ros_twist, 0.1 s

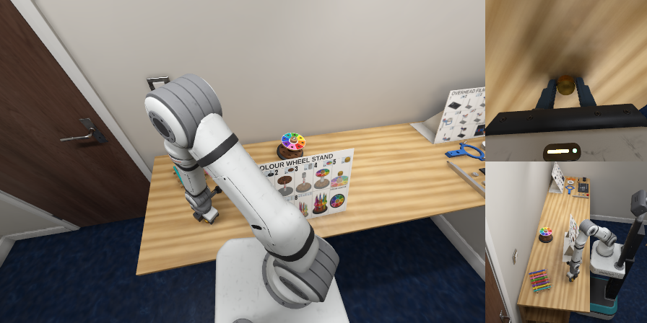R 300 277 15, 0 0 -100, -65 -76 0, 35. Base. Camera -1 145 784, 62 -4 -78, -7 -100 0

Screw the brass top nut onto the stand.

twist: {linear: {x: 0.000, y: 0.000, z: 0.000}, angular: {x: 0.00, y: 0.00, z: 0.00}}
gripper: {position: 0.022}
cmd_vel: {linear: {x: 0.000, y: 0.000}, angular: {z: 0.00}}
